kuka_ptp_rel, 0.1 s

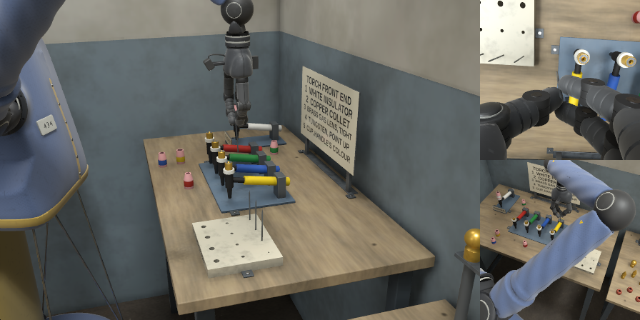R joints 138 26 -117 111 -70 38 64, 670 -79 267, -1 1 -100, -30 96 1, 0, tips 0 -8 176, 15 8 178, -15 5 177. Torso joints 539. Base. Camera 732 -1221 611, -5 93 -37, 100 4 -2

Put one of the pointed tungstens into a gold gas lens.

PTP_REL {A1 -0.54, A2 -0.58, A3 0.51, A4 0.37, A5 0.47, A6 -0.46, A7 1.29}
